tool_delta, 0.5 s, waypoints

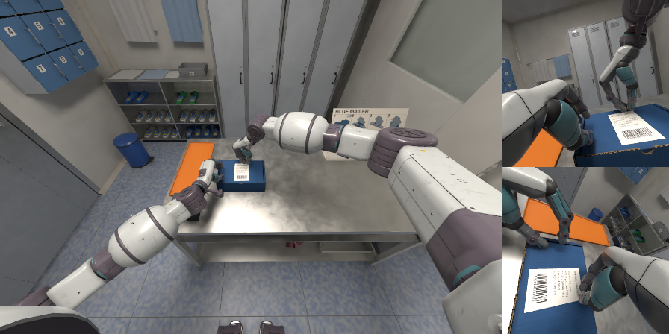R -26 632 618, 19 98 -3, -81 18 57, 2, tips 21 46 153, 29 67 154, 6 70 154. L -150 625 540, 30 76 58, 21 54 -82, 25, tips 21 -35 153, 30 -81 155, 5 -80 154. Base. Head 0 48. Camera 1533, 0 74 67, 100 0 0

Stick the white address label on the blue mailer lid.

R530520498500499500507t500500500i501514504m500500500 L498503505499500500512t498512501 B500500500 E500500
